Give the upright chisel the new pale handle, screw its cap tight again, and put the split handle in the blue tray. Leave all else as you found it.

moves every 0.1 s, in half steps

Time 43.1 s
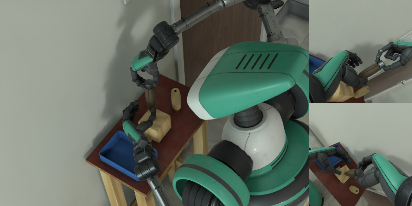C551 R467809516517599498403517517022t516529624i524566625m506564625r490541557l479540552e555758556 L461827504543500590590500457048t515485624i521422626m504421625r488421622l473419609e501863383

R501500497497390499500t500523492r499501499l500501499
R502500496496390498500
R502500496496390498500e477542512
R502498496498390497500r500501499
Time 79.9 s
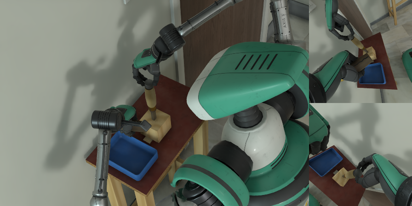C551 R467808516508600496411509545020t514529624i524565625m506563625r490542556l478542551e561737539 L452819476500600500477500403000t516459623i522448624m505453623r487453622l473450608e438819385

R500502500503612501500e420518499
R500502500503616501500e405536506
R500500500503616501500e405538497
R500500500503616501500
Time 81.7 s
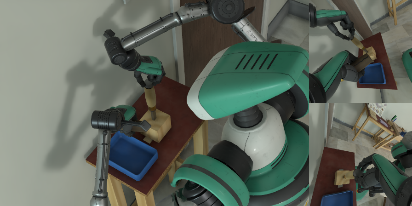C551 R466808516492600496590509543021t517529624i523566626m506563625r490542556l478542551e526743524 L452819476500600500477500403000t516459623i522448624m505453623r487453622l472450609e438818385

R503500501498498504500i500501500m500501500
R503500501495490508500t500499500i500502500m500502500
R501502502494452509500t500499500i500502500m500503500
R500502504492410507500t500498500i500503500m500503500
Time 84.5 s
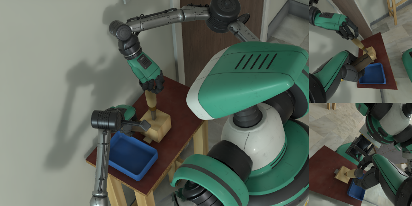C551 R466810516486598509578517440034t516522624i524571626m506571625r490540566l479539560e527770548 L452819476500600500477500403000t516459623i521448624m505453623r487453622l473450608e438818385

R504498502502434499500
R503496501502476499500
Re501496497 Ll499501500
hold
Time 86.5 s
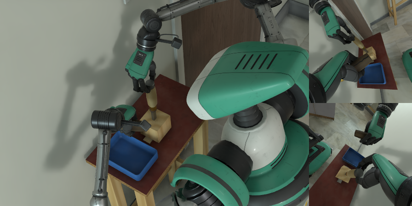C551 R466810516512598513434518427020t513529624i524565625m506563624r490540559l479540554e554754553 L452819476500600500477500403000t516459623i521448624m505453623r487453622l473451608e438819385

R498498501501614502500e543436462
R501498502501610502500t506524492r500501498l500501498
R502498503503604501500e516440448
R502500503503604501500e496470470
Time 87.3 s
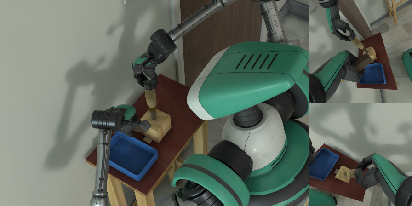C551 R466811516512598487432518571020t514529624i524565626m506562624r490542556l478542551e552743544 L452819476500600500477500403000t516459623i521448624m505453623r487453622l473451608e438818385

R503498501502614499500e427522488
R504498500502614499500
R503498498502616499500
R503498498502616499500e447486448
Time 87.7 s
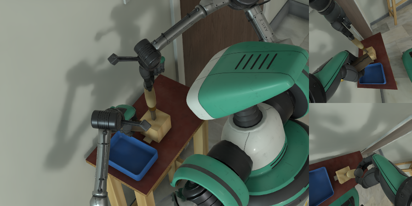C551 R467811516498598482509518598020t514529624i524565626m506562624r490542556l478542551e539745539 L452819476500600500477500403000t516459623i521448624m505453623r487453622l473451608e438818385

R503498498502614499500
R503498498502604499500e464496463
R502498499502588499500
R502498499502578499500e480490468
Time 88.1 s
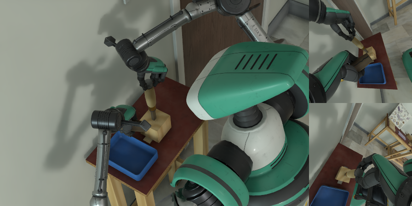C551 R467811516487599489574517565020t514529624i524565626m506562624r490542556l478542551e531744532 L452819476500600500477500403000t516459623i521448624m505453623r487453622l473451608e438818385

R502498499499558498500e493474453
R500498500500528500500
R500498500500508500500t504521493i498485495m500494497r500501499
Rt503516495i498487496m500496498
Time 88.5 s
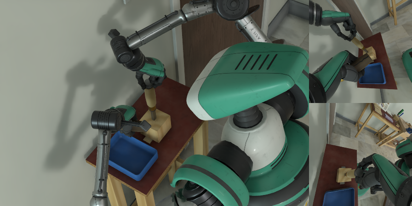C551 R467811516485599493589517543020t515529624i524565626m506562624r490542556l478542551e530741525 L452819475500600500477500403000t516459623i521448624m505453623r487453622l473451608e438819385

hold
Rt502508498i499494498m500498499
Rt500501500i500499500m500499500r500499500
Rt500499500i500501500m500501500
R501498502500498500500t500499500i500501500m500501500
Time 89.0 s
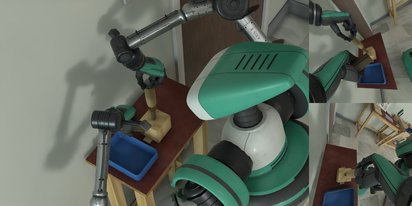C551 R467811516485599492589517543024t514527624i524567626m506564624r490542556l478542551e530741526 L452819476500600500477500403000t516459623i521448624m505453623r487453622l473451608e438818385

R501498502500472500500t500499500i500502500m500502500e507506515
R499500503500428500500t500498500i500503500m500503500 Ll499500500
R499500503498398501500t501495500i500505499m500506500r500500503l501498502
R498498501498388501500t501496500i500503499r500499503l501498505
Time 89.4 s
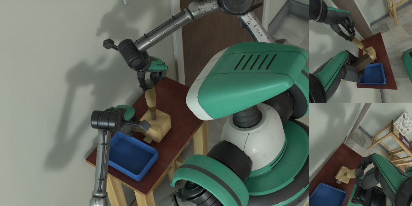C551 R466811516491598485551518584031t515523624i524571626m506568624r490541557l478540552e533741530 L452819476500600500477500403000t516459623i521448624m505453623r487453622l472450608e438819385

R497498499500386500500m501504501r500499507l500499504
R497500499500386500500l500499503e541520557 Lt500490497l501501500
R497500499500386500500l500500502
R497500499500386500500r500500502
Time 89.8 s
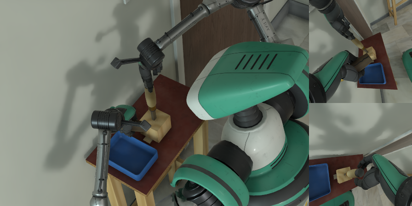C551 R466810516506598484470517594034t515522624i524571625m506571625r490540563l478539556e543745542 L452819476500600500477500403000t516459623i521448624m505453623r487453622l472450608e438818385

R498500497500386500500r500500502l501500502e552534555
R498500497497386499500r500500502
R500500496497386499500r500500502l500500502e547548551
R501502497498386501500l500500502
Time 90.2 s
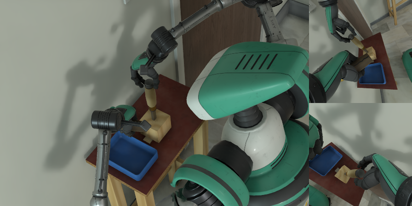C551 R466810516516598494409517539034t515522624i524571625m507571625r490540565l478539558e553754553 L452819476500600500477500403000t516459623i521448624m505453623r487453622l472450608e438819385

R500502496497386499500e526554538
R500500496497386499500
R501500497497386499500 Lt500489496i499506498l502502499
R502500496497386499500e479548515
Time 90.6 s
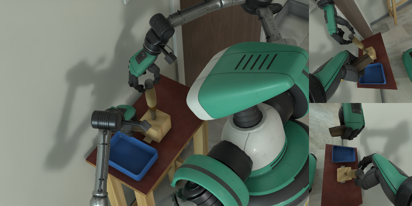C551 R466810516515598509411518457034t515522624i524571625m507571625r490540566l478539559e555765560 L452819476500600500477500403000t516459623i521448624m505453623r487453622l472451608e438819385

R502500496496386498500
R502500496496386498500e452534499
R502500496497386499500
R503500498497384499500e437520482
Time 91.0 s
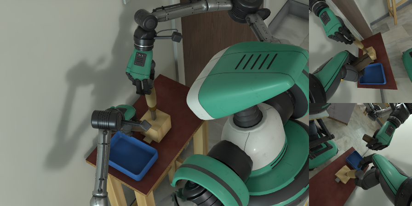C551 R466810516504598517474518405035t515522624i524571625m507571625r490540566l478539559e545773560 L452819476500600500477500403000t516459623i521448624m505453623r487453622l473451608e438818385

R505500497499384498500
R503500498499386498500e434504468
R503500501499386498500
R503498501501386497500e441496461
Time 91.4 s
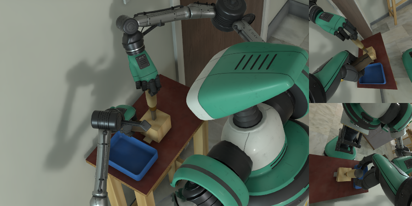C551 R466811516489598514555517418035t515522624i524571625m507571625r490540566l478539559e532775554 L452819476500600500477500403000t516459623i521448624m505453623r487453622l473451608e438819385

R503500501501386497500e458466458
R503498501501384497500e474432453 Le501498497
R503498501502410499500e487434459 Li499508497l501500500
R503498501502458499500
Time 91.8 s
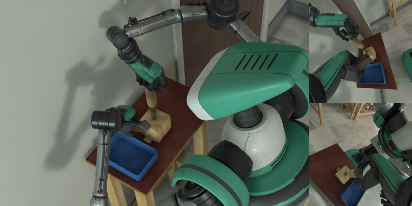C551 R467810515483598504595518475035t515522624i524571625m507571625r490540566l478539559e526765545 L452819475500600500477500403000t516459623i521448624m505453623r487453622l473451608e438818385

hold
hold
hold
Rt500504500i500496500m500495500
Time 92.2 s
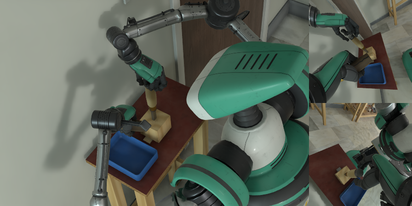C551 R467811516483599504595517476034t515522624i524571625m507571625r490540566l478539559e526764544 L452819476500600500477500403000t516459623i520448624m505453623r487453622l473451608e438818385

hold
Rt500504500i500496500m500495500
R500500500500510500500t500504500i500496500m500495500 Ll499500500
R499500498500548500500i500496500m500496500e511496507
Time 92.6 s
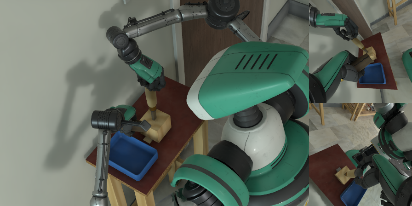C551 R467811516483599504595517473025t515526624i524567625m507565625r490540566l478539559e526764545 L452819476500600500477500403000t516459623i520448624m505453623r487453622l473450608e438818385

R499500498500590500500t500499500i499500500m500499500
R499498498500610500500t501509498i499497499m500497498r500500499l500500499e543494528
R499500498500616500500t503519494i498492497m499492496r500500497l501500497
R499498498501616502500t504526491i498488496m499489495e561486531
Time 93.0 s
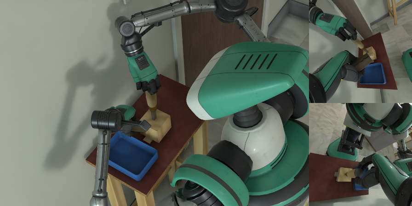C551 R466811516493598516542517411022t514528624i524566625m506564625r490540564l479539557e533763549 L452819476500600500477500403000t515459623i520448624m505453623r487453622l472450608e438818385

R499498498501616502500t504524492r500500497e568478527
R499498498499616503500i499487497m500489496r500500497l501501498
R497496499499616503500l501501498e573466512
R498498501501616502500t504523492r500500497l500500498e567470506
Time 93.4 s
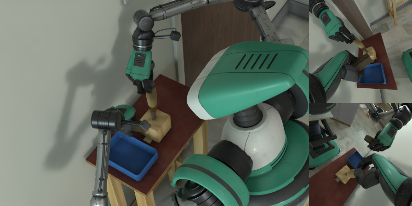C551 R466811516507598516460518410021t514528624i525565625m506563625r490540561l479540555e547758554 L452819476500600500477500403000t515459623i520448624m505453623r487453622l472450608e438818385

R498498501501616502500t504524492r500500497l500500498
R500498500499616503500
R501498502501614502500r500501497l500501498e544434464
R501498502501608502500
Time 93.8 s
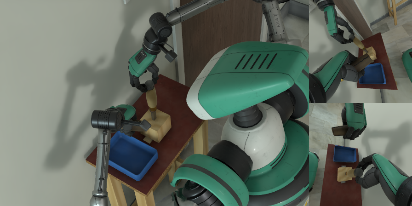C551 R466811516517598507409518462020t514529624i525565625m506562625r490540558l479540553e558748550 L452819476500600500477500403000t515459623i520448624m505453623r487453622l472450608e438818385

R501498502501604502500e513440448
R501498502503604501500t505523492i497487496r500501499l500501499e496468467
R499498503503606501500e477494488
R499498503503610501500e459512502
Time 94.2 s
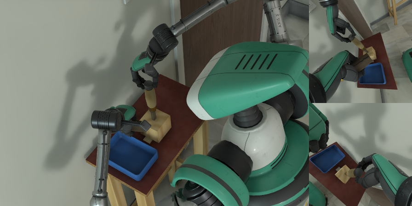C551 R466811516516598491413518545020t515529624i525566626m506562625r490542557l478542551e558741544 L452819476500600500477500403000t515459623i520448624m505453623r487453622l472450608e438818385

R501498502503614501500t505523492m499491496r499501499e441526507
R503498501503616501500e432526499 Lt499490496l501501500
R503498501503616501500
R502498499503616501500
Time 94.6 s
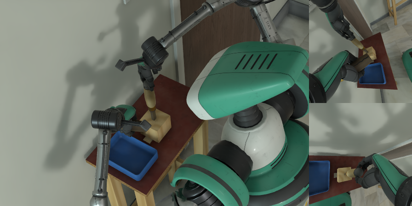C551 R467811516504598482477518596019t515529624i524566626m505561624r490542556l478542551e545745543 L452819476500600500477500403000t515459623i520448624m505453623r487453622l472450609e438818385

R502496499502616499500e443484448
R503496501502614499500
R501498502502614499500
R501496502502610499500e460502466
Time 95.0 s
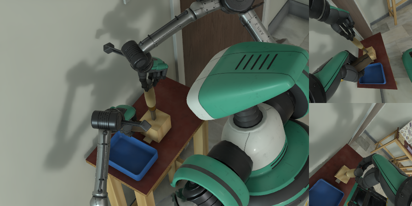C551 R467811516490598485557518580020t514529624i524566626m505561624r490542556l478542551e534743534 L452819476500600500477500403000t515459623i520448624m505453623r487453622l472450609e438818385

R503496501502604499500
R502498499502586499500e480484456
R500496500502548499500i497486495m501493497r500501500
R501496502501516502500
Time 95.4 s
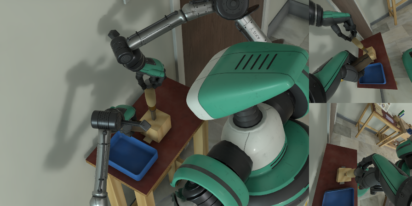C551 R467811515485599492588517544020t515530624i524566626m506562624r490543556l478542551e530741526 L452819475500600500477500403000t515459623i520448624m505453623r487453622l472450609e438818385

R502496503500504500500
hold
hold
R501496502t503515496i498490497m500495498
R501496502501498502500t501503499i500498499m500499499
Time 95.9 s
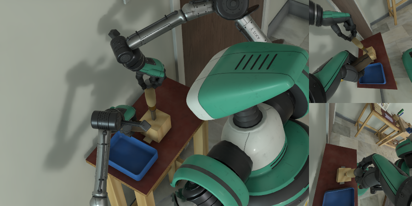C551 R467811516485599492589517543020t515529624i524566626m506562624r490543556l478542551e530741526 L452819476500600500477500403000t515459623i520448624m505453623r487453622l472450609e438818385

Rt500499500i500501500m500501500
R501496502500490500500t500499500i500501500m500502500
R499498503499452498500t500498500i500502500m500502500e509506518
R498498504500410500500t500498500i500502500m500502500
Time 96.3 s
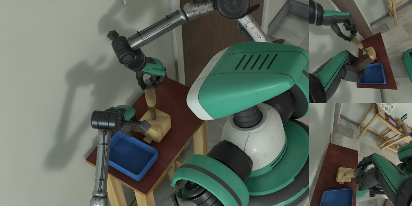C551 R467811516486598490581517556025t515527624i524569626m506565625r490543556l478542551e531741528 L452819476500600500477500403000t515459623i520448624m505453623r487453622l472450609e438818385

R498500504500390500500t500496500i500504500m500506500r500499502l500499501
R498498501500386500500i499502500m501507500r500500504l500498504e540496532 Ll499501500
R497500499500386500500m501507500r500499504l500499503e542512550
R497500499500386500500m501503501l501499505
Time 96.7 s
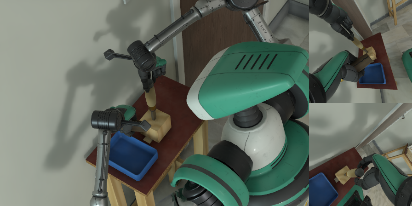C551 R466811516498598483512517598033t515523624i524572626m506571625r490542560l478540554e539742536 L452819476500600500477500403000t515459623i520448624m505453623r487453622l471451609e438818385

R497500499500386500500m500500501r500497504l501499504 Ll501502500
R497500499500386500500r500498504l501499504
R499500498497386499500r500499504
R500500496497386499500r500500502l500500502e550544552
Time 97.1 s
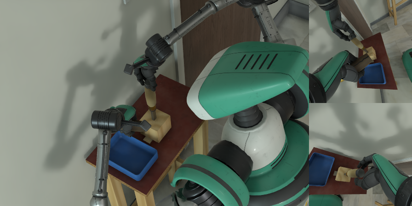C551 R466811516511599487442517579034t515523624i523572626m506572626r490540564l479539558e549750549 L452819476500600500477500403000t515459623i520448624m505453623r487453622l471451609e438818385

R500500496498386501500r500500502
R500500496498386501500
R501500497497386499500e521552534
R501500497497386499500
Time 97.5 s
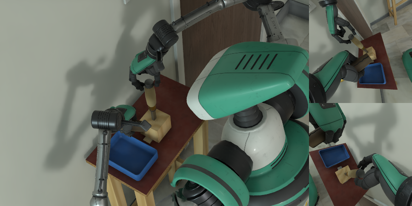C551 R466811516517598501402517497034t515523624i523572626m506571626r490540566l478539560e556761558 L452819476500600500477500403000t515459623i520448624m505453623r487453622l471451609e438818385

R501500495497386499500
R502500496497386499500e470548511
R502500496497386499500
R502500496497386499500e447532494
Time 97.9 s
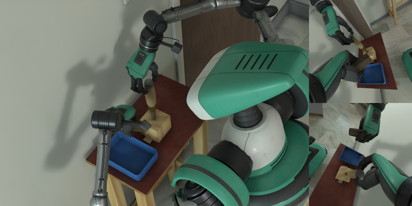C551 R466811516510598514437518424034t515523624i523572626m506571626r490540566l478539560e550771561 L452819476500600500477500403000t515459623i520448624m505453623r487453622l471451609e438818385

R502500496499384498500
R503498498499384498500e432514476 Lt499489496l502501499
R503500498498386497500e435504469
R504500500499386498500e437498466
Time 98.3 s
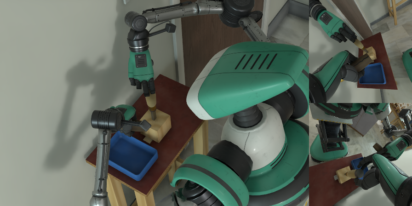C551 R466811516498598517506517402034t515523624i523572626m506571626r490540566l478539560e537775556 L452819476500600500477500403000t515459623i520448624m505453623r487453622l471452609e438818385

R504500500499384498500
R503500501501384497500e447486459
R503498501502386499500e464450456
R503496501502394499500e481428453
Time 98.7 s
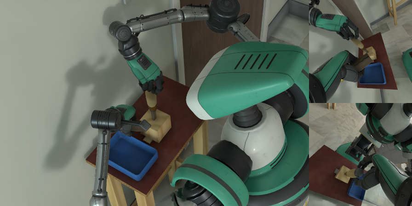C551 R466811516485598509578517440034t515523624i523572626m506571626r490540566l478539560e527771548 L452819476500600500477500403000t515459623i520448624m505453623r487453622l472452608e438818385

R503498501502434499500e489448467
R503498501502476499500
R501500502
hold
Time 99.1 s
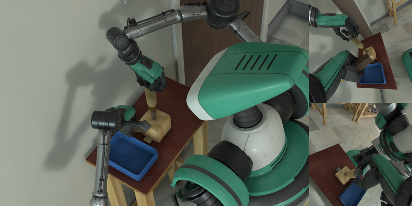C551 R467811516483598504596517476034t515523624i523572626m506571626r490540566l478539560e526764544 L452819476500600500477500403000t515459623i520448624m505453623r487453622l472452608e438819385

Rt500501501i500496500m500496500
Rt500503501i500494500m500494500
R500498500500502500500t500504501i500494500m500494500
Rt500505500i500494500m500494500
